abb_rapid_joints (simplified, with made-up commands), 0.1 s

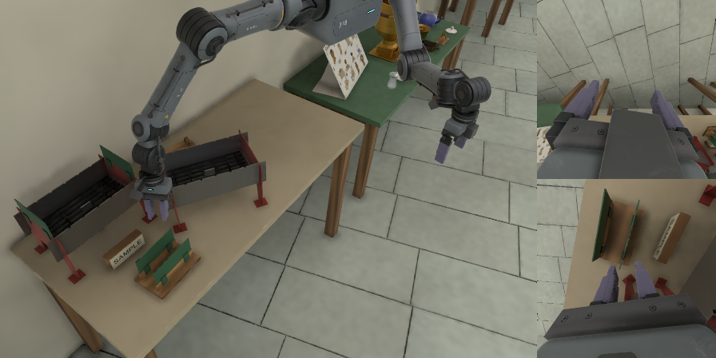R joints -34 105 -73 77 24 15 -28, 59 -796 945, 12 -14 -98, -74 -67 0, 32. L joints 35 -16 -31 76 14 -115 21, 533 -46 1071, 0 0 -100, 0 -100 0, 94. Torso joints 567. Base. Camera 918 -1104 1937, -54 46 -71, 66 75 -1
T_ROB_R: MoveAbsJ [-34.0,104.7,-72.9,77.3,24.4,14.6,-27.6], v10, fine, tool0;
T_ROB_R: g_MoveTo 31.8;
T_ROB_L: MoveAbsJ [35.0,-15.8,-31.0,76.4,14.5,-114.6,20.8], v10, fine, tool0;
T_ROB_L: g_MoveTo 94.0;
Set_torso [566.9];
Set_base [0.0,0.0,0.0];

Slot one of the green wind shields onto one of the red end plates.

T_ROB_R: MoveAbsJ [-32.0,102.3,-71.0,75.4,20.3,11.4,-21.8], v150, fine, tool0;
Set_base [-0.1,0.3,0.0];
